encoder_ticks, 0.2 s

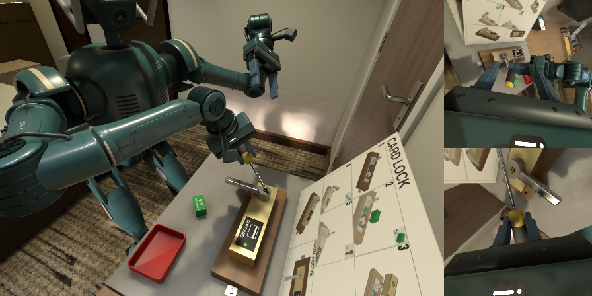R joints 97 26 -88 105 -90 61 118, 457 44 159, 22 49 -84, -54 -66 -53, 27. L joints 60 45 -16 124 -94 90 53, 436 153 305, 51 -64 -58, -34 -77 55, 70. Torso joints 265. Base. Camera 673 -367 524, -47 65 -59, 81 59 1
3155,2349,1042,3242,1022,2743,3385,27,2726,2562,1861,3459,976,3073,2648,70,265,0,0,2048

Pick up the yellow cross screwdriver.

3129,2445,1085,3265,1043,2685,3444,0,2779,2482,1768,3473,885,3072,2742,70,265,0,0,2048
